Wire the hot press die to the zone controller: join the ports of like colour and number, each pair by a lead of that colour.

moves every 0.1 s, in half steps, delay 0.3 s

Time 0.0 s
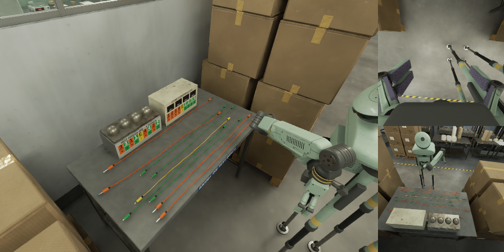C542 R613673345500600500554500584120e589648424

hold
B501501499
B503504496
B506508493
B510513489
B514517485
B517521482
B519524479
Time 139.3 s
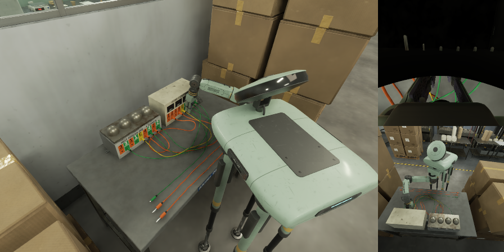C542 R507721547486598511564500577022e598677507

R508458427499486498522e519474486
R494470402499478498500e516482489
R479488392498472499500e503492497
R469500388497470497500e488494503
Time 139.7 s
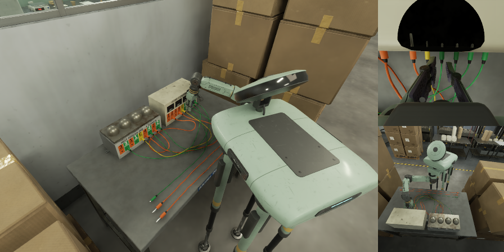C542 R508715543486598511563500578022e599674506

R467502387497470497500e479492506
R466500385497470497500e474494510
R467500387498468499500e466496512
R466502385498468499500e460492512
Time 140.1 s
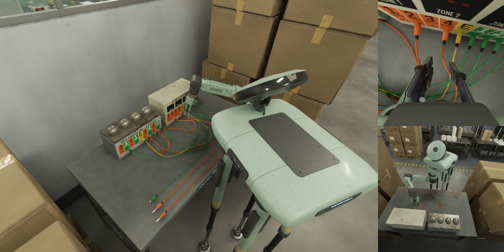C542 R505711522486599508547499588042e601671505

R467502389497470497500e451486512
R467502389497470497500e441486513
R467502387498468499500e433484512
R467500387498470499500
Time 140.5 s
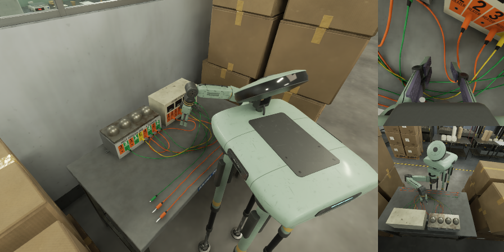C542 R498711498486599505526499596044e594669507

R467500389499470498500
R467502387499468496500
R467502387499468496500
R468500391498470499500e401476490
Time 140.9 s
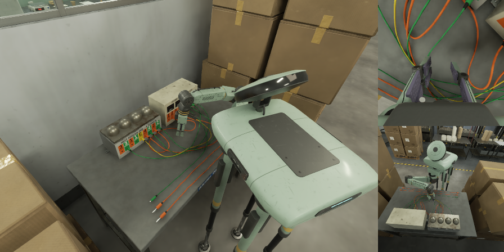C542 R492711474488599501505499600044e581666509

R468500391498470499500
R468500391499470498500e380504481
R466500391499472498500e374514475
R466502391499472498500
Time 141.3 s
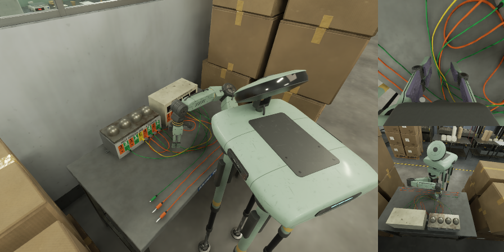C542 R485712450490600499482499598044e559661509

R467500387499470498500
R469500386500468500500e386498440
R467500389500470500500e385518434
R468502393499470498500e393520427
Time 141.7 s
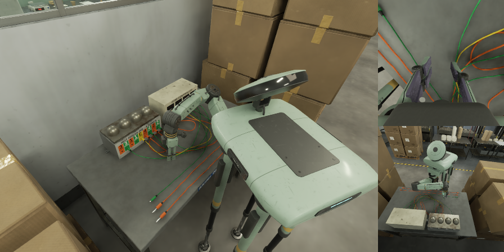C542 R478712427493600497461500592044e534660502

R468502391499470498500e407504417
R468508391500470500500
R470518396500472500500
R477530421500478500500
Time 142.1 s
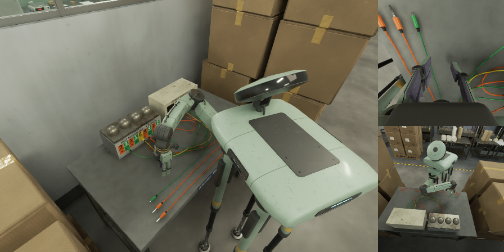C542 R472712403495600497441500581044e509662487

R485536456500488500500
R493528483
hold
hold
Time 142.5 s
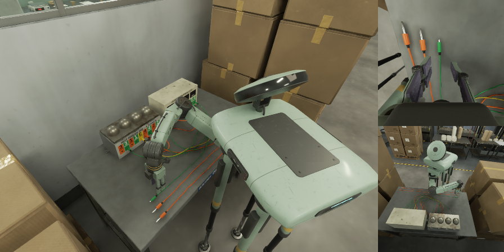C542 R466715381497600497427500568044e494663469

hold
R500500500
hold
R500504500500500500479
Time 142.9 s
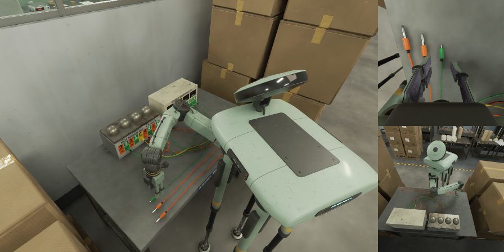C542 R465719379497600497425500566044e492665468

R498514501
R498530499
R495550497499498502500e494520500
R495556497e494522502
R498544499e496516501
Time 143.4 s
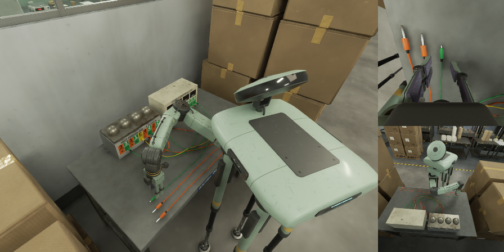C542 R465720379497600497425500567039e492666468

R500528500500500500477
R500514500
hold
hold
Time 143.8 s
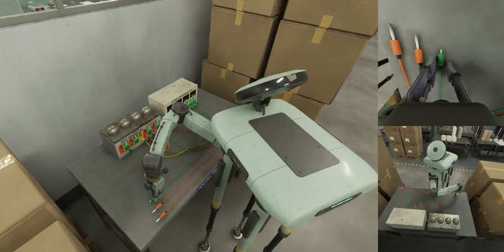C542 R464730379496600496425500566023e490670468

hold
hold
R499484502
R499464504500504500500
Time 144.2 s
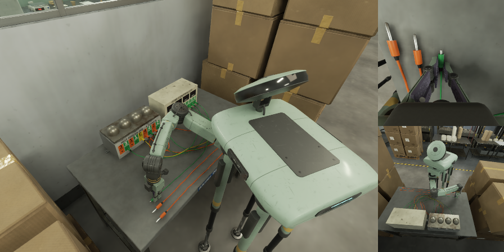C542 R464732378496600496425500566012e490670468

R498438509500514500500
R496424516500526500500e518456505
R489438534500532500500e526460517
R482464553500536500500e530476531
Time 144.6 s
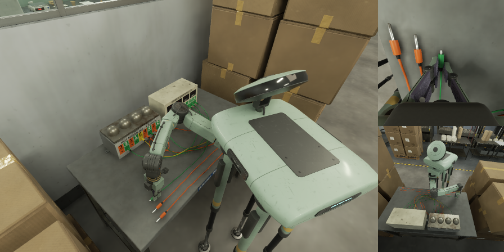C542 R464729379496600496425500567011e491669468

R480484566499536498500e532490538
R477490571500538500500e535490540
R477492569500536500500e534494538
R477494569502536499500e533492534
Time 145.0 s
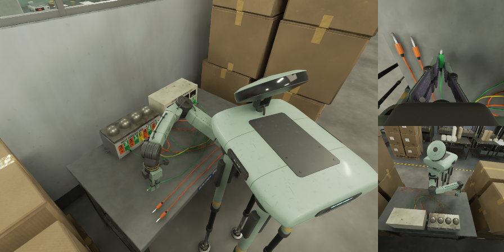C542 R462716386495600497441500581011e496662472

R477496571502538499500e535494534
R479496569500536500500e534494532
R477498571500536500500
R477500571502536499500
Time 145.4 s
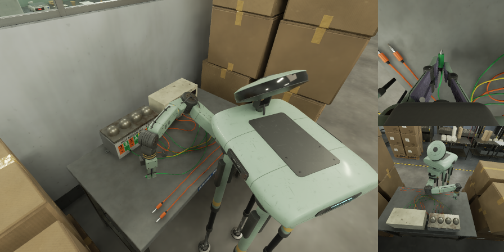C542 R457714401495600498466500594011e503661481

R478502573502538499500
R477500571500538500500e531494522
R477500571501536502500
R477500571501536502500
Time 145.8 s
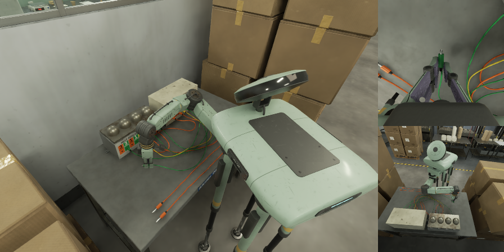C542 R452714416495600499492500600011e510660487

R478502573502538499500
R477502571502538499500e520496513
R475504572500536500500e518496511
R475506570501536502500e514502511
